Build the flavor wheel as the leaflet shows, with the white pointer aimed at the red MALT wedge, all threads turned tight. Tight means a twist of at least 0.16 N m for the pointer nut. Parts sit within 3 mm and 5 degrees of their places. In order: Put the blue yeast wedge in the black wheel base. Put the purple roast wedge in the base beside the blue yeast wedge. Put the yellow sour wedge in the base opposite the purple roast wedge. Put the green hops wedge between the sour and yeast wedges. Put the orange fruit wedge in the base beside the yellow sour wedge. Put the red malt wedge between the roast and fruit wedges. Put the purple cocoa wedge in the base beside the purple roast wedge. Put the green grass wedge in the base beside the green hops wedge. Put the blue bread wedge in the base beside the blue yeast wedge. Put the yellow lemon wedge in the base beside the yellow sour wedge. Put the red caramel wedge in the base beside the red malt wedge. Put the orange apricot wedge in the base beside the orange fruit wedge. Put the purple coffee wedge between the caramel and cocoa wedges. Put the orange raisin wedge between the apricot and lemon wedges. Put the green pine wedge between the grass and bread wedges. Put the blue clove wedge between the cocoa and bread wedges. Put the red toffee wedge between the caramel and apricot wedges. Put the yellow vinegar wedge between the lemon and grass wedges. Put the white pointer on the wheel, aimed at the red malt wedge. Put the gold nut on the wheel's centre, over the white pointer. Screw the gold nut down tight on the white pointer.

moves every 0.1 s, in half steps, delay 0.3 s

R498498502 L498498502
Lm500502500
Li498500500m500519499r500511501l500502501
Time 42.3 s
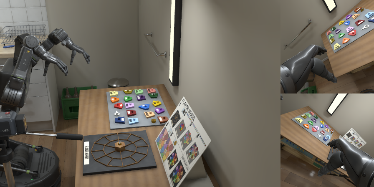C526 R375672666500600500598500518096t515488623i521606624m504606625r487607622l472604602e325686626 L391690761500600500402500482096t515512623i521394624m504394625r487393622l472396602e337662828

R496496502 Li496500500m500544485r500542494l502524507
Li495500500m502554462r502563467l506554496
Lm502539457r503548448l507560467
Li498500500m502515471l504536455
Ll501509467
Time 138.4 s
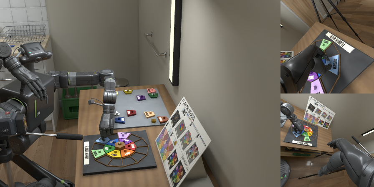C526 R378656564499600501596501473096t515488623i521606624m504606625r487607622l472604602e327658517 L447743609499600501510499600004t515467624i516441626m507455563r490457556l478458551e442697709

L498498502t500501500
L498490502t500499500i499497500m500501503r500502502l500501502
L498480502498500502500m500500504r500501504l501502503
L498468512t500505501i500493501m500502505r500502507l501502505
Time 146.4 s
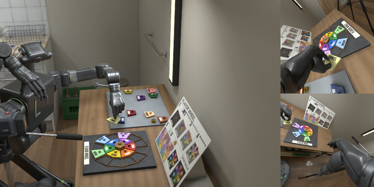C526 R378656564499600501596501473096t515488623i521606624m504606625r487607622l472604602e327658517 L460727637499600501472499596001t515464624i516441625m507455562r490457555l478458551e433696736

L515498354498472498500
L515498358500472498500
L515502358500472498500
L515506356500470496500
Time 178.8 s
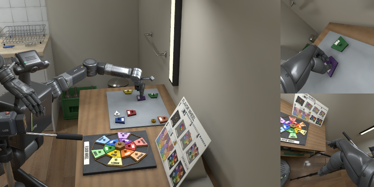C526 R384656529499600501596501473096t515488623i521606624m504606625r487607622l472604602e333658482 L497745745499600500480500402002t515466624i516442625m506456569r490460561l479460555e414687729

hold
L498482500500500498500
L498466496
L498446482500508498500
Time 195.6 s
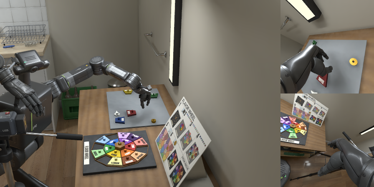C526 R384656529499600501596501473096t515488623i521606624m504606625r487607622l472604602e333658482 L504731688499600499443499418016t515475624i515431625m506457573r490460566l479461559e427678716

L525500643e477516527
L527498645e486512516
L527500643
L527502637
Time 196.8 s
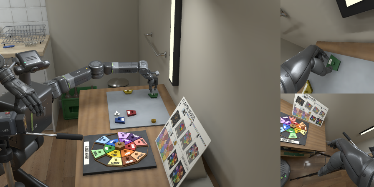C526 R384656529499600501596501473096t515488623i521606624m504606625r487607622l472604602e333658482 L517738753499600499442499419016t515475624i515431625m506457573r490460566l479461559e424687720

hold
hold
hold
L498496494
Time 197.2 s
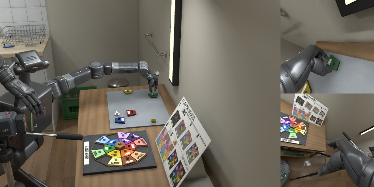C526 R384656529499600501596501473096t515488623i521606624m504606625r487607622l472604602e333658482 L517739753500600500442500419016t515475624i515431625m506457573r490460566l479461559e425688720

hold
hold
L500496498
hold
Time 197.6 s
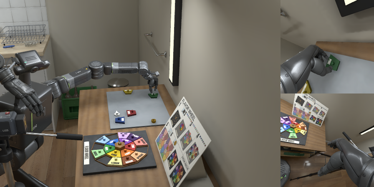C526 R384656529499600501596501473096t515488623i521606624m504606625r487607622l472604602e333658482 L517739752500600499442499419016t515475624i515431625m506457573r490460566l479461559e424687720

hold
L500506498t500499500
L502516498t501495499i501505499r500500499l500499500
L502522498t500498500i500502500r500500501
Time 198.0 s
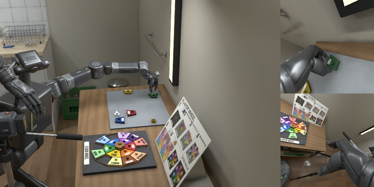C526 R384656529499600501596501473096t515488623i521606624m504606625r487607622l472604602e333658482 L518739752500600499442499419016t515475624i515431625m506457573r490460566l479461559e424687720

L502524498t500496500i500503500r500500501l500500501
L500520498i500503501
L498514498t500497500i500504500
Lt500497500i500505500
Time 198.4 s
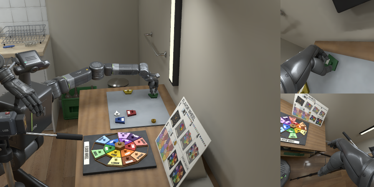C526 R384656529499600501596501473096t515488623i521606624m504606625r487607622l472604602e333658482 L518742752500600500442499419012t515472624i516433625m506457573r490460566l479461559e425689720

L498500500t500497500i500506500m500500501
Lt500497500
Lt500497500i501506500
Lt500496500i501507500
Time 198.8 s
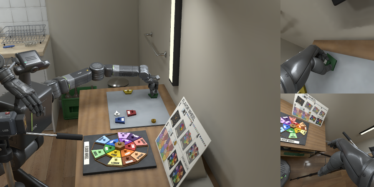C526 R384656529499600501596501473096t515488623i521606624m504606625r487607622l472604602e333658482 L518745752500600500442500419006t515468624i516438626m506457574r490460567l479461560e425690720

Lt500499500i501504499r500500499
Lt500495498i501507497m500500498r500500498l500500499
L498492498500500502500t501490496i502511495m500500497r500500497l501500497
L498476498t501489496m500500497r500500497e502484496
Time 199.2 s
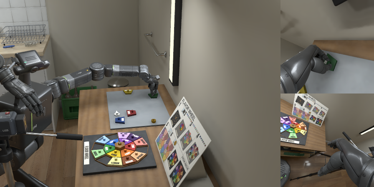C526 R384656529499600501596501473096t515488623i521606624m504606625r487607622l472604602e333658482 L518745752500600500442500419002t515467625i516442627m506457574r490460566l479461560e426690720

L496456492500506500500t501488497i502511496m500500497r500500497l501499497
L492440484502514500500t501492498i501507497m500500497r500500497l501500497
L481444468500528500500t501496499i500505499m500500497r500500497l500500498
L473462449500546500500m500500497l500500498
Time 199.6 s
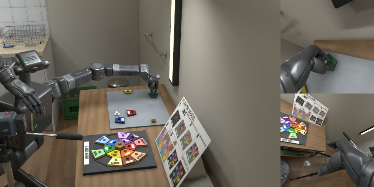C526 R384656529499600501596501473096t515488623i521606624m504606625r487607622l472604602e333658482 L518743752499600500442499419001t515466624i517443625m506457571r490460563l479461557e426689719

L465480433500560500500t501495499r500499498l500499499
L462490425500568500500t501493498i501507497m500499498l500499499
L460496421498570500500t501492498i501508497m500499498l500499499
L460498421498572500500t501491498i501509497m500499498r499499498l500499498
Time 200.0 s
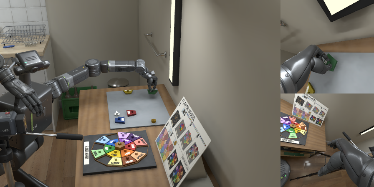C526 R384656529499600501596501473096t515488623i521606624m504606625r487607622l472604602e333658482 L515734744499600500425500434002t515466624i516443626m506457567r490460560l479461554e419686725

L460498419498572500500t501489497i501510497m500500497
L460496421498570500500i502511496m500500498r500499498
L460498421498570502500m500500498l500499499
L460498419498572502500r500499499
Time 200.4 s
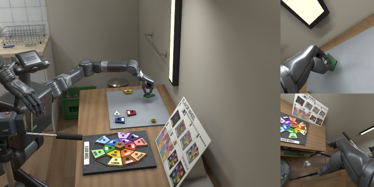C526 R384656529499600501596501473096t515488623i521606624m504606625r487607622l472604602e333658482 L506734728499600501402500481002t515466624i516443626m506455565r490459558l479459552e405690735

L462498419498572500500t502489496
L462498419498572500500
L462498421498570500500e502496502
L460498421498570502500e508492498
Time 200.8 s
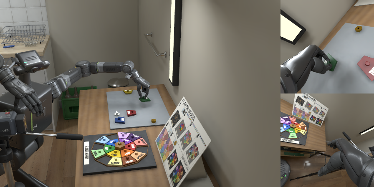C526 R384656529499600501596501473096t515488623i521606624m504606625r487607622l472604602e333658482 L499734714499600501403499523002t515466624i516443625m506455563r490458556l478458551e401692737

L460498421498570502500e516490494
L462498421498570502500e522490490
L462498421498570502500
L462498421498572500500
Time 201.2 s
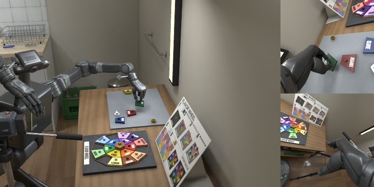C526 R384656529499600501596501473096t515488623i521606624m504606625r487607622l472604602e333658482 L491734699499600501424499565002t516466624i516443625m506455563r490458556l478458551e401691737

L462498421498570500500
L462498421498570502500
L460498421498570502500
L460498421498570502500e547484467
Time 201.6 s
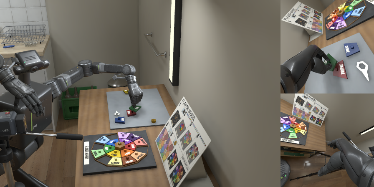C526 R384656529499600501596501473096t515488623i521606624m504606625r487607622l472604602e332658482 L484734684500600501462499593002t516466624i516443625m506455563r490458556l478458551e406690735

L460498421498570500500t501491498i501509497r500499499e551480461
L462496421500570500500t501492498i501508497
L460498423500570500500t501493498i501507498
L460498423500570502500t501495499i500504499m500500501r500500501l500501501
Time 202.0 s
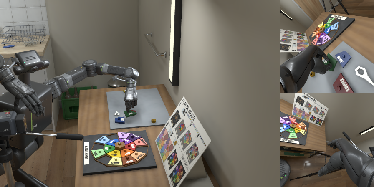C526 R384656529499600501596501473096t515488623i521606624m504606625r487607622l472604602e333658482 L476734668499600500509500600002t516466624i516443625m506455563r490458556l478458551e414688729

L460498423498570502500m500500502r500501502
L462496421498570500500i501505498m500501503r500501502l501501502e557490435
L460498423498568500500i501506498r500501502e553484431
L460498423500568500500
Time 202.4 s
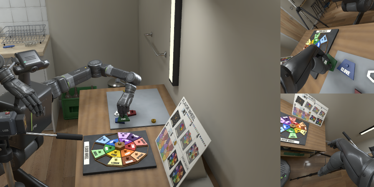C526 R384656529499600501596501473096t515488623i521606624m504606625r487607622l472604602e332658482 L469734653499600501554500584003t516466624i516442626m506455563r490457556l478459552e424685720

L460496421500570500500m500500501
L460498423500570500500
L460498423500570500500t501493498i501507498e542494409
L460498423498570502500t501492498i501508498m500499499r499499499l500500499e536490405
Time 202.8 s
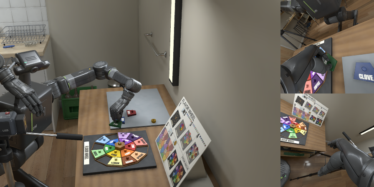C526 R384656529499600501596501473096t515488623i521606624m504606625r487607622l472604602e333658482 L461733638499600500586500550002t516466624i516442626m506456566r490458559l479459553e435683707

L460498425498568502500t501493498i501507498
L460498423500568500500t501495498i501506498
L460498423500570500500i501505498
L460498425500570500500t501495499m500501501r500500501l500500501e512492392
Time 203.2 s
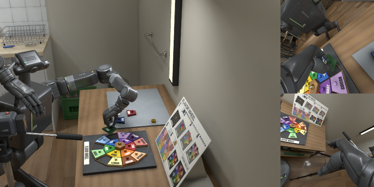C526 R384656529499600501596501473096t515488623i521606624m504606625r487607622l472604602e333658482 L453733621499600500600501499002t516466624i516442626m507455566r490458558l478459553e444681684

L460500427498568500500e502476394
L462502429498564498500e494472398
L467508441500556500500e492486410
L475512457500542500500
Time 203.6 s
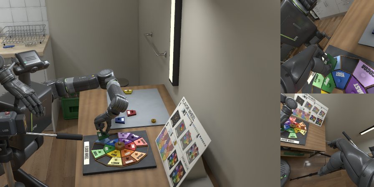C526 R384656529499600501596501473096t515488623i521606624m504606625r487607622l472604602e333658482 L446733607499600500591501458002t516466624i516443625m507456566r490458558l478459553e447681668

L487512476498524500500t501494498r500501500
Lt501495499
hold
hold
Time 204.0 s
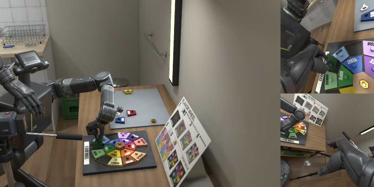C526 R384656529499600501596501473096t515488623i521606624m504606625r487607622l472604602e333658483 L440736596499600500570501429002t516466624i516442625m507456566r490458559l478459553e446679649

hold
hold
hold
L498498504
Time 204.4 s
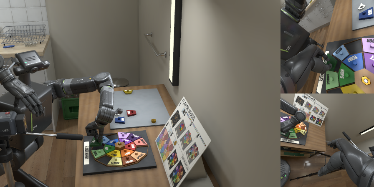C526 R384656529499600501596501473096t515488623i521606624m504606625r487607622l472604602e333658483 L440736595499600500570501428002t516466624i516442625m507456566r490459559l478459553e446679649

L498500506
hold
hold
hold
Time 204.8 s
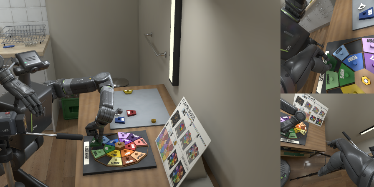C526 R384656529499600501596501473096t515488623i521606624m504606625r487607622l472604602e333658482 L440736596499600500570501428002t516466624i516442625m507456566r490459559l478459553e446679649

L504508504502498506500
L508518504502496510500
L508528504502496514500
L506526502500498512500
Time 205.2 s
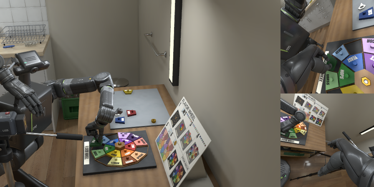C526 R384656529499600501596501473096t515488623i521606624m504606625r487607622l472604602e333658482 L440736596499600500570501428002t516466624i516442625m507456566r490459559l478459553e446679650

L508516502
L508508502500500498500t500496499i500504499
L502504502500500488500t500499500i500501500e498488498
L492508502498500480500t500501500i500499500
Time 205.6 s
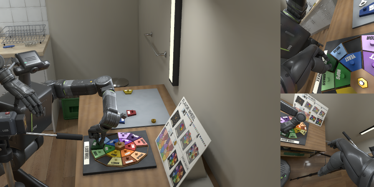C526 R384656529499600501596501473096t515488623i521606624m504606625r487607622l472604602e333658482 L441742596490600501571508430002t516466624i516442625m507456566r490459559l478459553e447684649

L492504502498500484500t500502500
Lt500502500i500498500
L500498502t500503500i500497500
Li499496500m500500501r500500501l500500501
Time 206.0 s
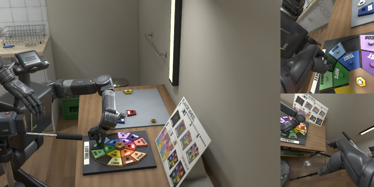C526 R384656529499600501596501473096t515488623i521606624m504606625r487607622l472604602e333658482 L442743596499600500571501430004t516467625i516441626m507456566r490459559l478459553e446683649

Lt500501500m500500502r500500502l500500502
L498490502m500499504r500500503
L498480502r500499503l500500502
L500470512498498498500t500504500i500496500m500499503r500500503
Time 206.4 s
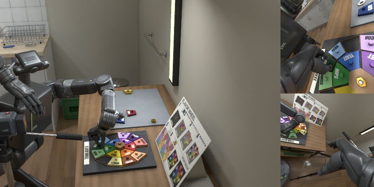C526 R384656529499600501596501473096t515488623i521606624m504606625r487607622l472604602e333658482 L442743596500600500571500430008t516470625i515438626m507456567r490459560l478459554e446683649

L505464528498494498500t500505500i500495500l500500502
L515470558498488500500m499500502r500500502e499466556
L524484592500482502500r500500502l501500501e496460584
L531494617500478500500t500501500i500499500r500501501l501500501e494474608
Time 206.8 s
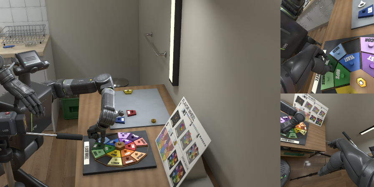C526 R384656529499600501596501473096t515488623i521606624m504606625r487607622l472604602e333658482 L442740597500600500572500430012t516472625i515435626m507455571r490458563l478459556e446681650

L535498631500476500500m500501501r500501501e491494622
L537498633500474500500l500501501e483504624
L537498635500472500500m500501501e475504619
L535498635502472500500e466504613
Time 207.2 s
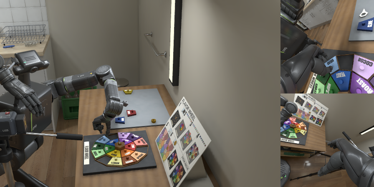C526 R384656529499600501596501473096t515488623i521606624m504606625r487607622l472604602e333658482 L448737618501600499581499441016t515475625i515432626m506455573r490459565l478460558e445675672

L535498633502474500500l501501501e462508603
L535500631500474500500e460516595
L535500629500476500500e460516583
L528502611502478500500e465512563
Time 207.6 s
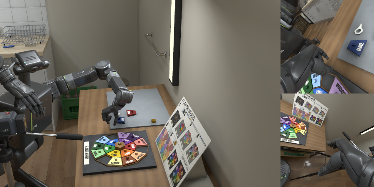C526 R384656529499600501596501473096t515488623i521606624m504606625r487607622l472604602e332658482 L455737641500600499590499456016t515475625i515432626m506456574r490459566l478460559e441676690

L520502578502486500500
L511504544502492500500
hold
hold
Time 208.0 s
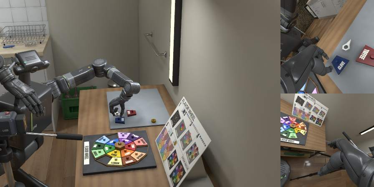C526 R384656529499600501596501473096t515488623i521606624m504606625r487607622l472604602e333658482 L461737665500600499596500470016t515475625i515432626m506456574r490460566l479461560e434679707

hold
hold
hold
hold
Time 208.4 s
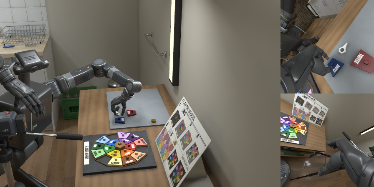C526 R384656529499600501596501473096t515488623i521606624m504606625r487607622l472604602e332658482 L462738668500600500596500472016t515475625i515432626m506456574r490460566l479461560e432680710

hold
L498498498
hold
hold
